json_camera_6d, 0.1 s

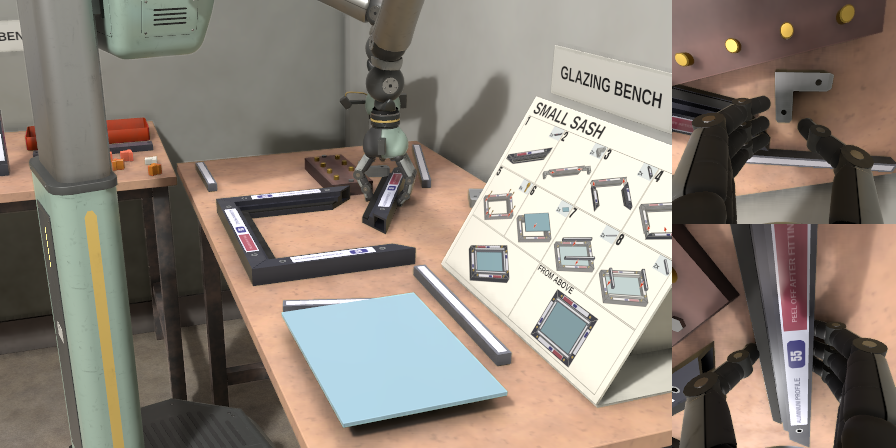R 104 -61 1661, 3 94 34, 98 4 -20, 49, tips 0 -35 144, 23 32 147, 0 32 146, -23 32 146. L 106 -167 1826, 1 93 36, 0 -36 93, 30, tips 0 24 145, 23 -23 147, 0 -24 146, -23 -23 146. Base. Camera 548, -1 -94 -35
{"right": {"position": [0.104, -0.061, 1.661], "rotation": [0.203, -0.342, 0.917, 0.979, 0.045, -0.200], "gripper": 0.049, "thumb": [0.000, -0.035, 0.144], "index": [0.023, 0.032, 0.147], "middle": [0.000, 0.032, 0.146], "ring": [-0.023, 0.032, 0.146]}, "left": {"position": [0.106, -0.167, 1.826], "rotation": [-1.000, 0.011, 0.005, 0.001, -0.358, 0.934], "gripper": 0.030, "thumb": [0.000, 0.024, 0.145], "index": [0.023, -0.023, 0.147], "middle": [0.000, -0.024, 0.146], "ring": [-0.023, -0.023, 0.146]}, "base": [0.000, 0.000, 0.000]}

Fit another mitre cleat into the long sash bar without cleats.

{"right": {"position": [0.104, -0.062, 1.660], "rotation": [0.203, -0.342, 0.917, 0.979, 0.046, -0.200], "gripper": 0.033, "thumb": [0.000, -0.007, 0.136], "index": [0.023, 0.017, 0.143], "middle": [0.000, 0.017, 0.143], "ring": [-0.023, 0.016, 0.143]}, "left": {"position": [0.105, -0.167, 1.827], "rotation": [-1.000, 0.012, 0.002, -0.003, -0.359, 0.933], "gripper": 0.030, "thumb": [0.000, 0.025, 0.145], "index": [0.023, -0.023, 0.147], "middle": [0.000, -0.023, 0.146], "ring": [-0.023, -0.023, 0.146]}, "base": [0.000, 0.000, 0.000]}
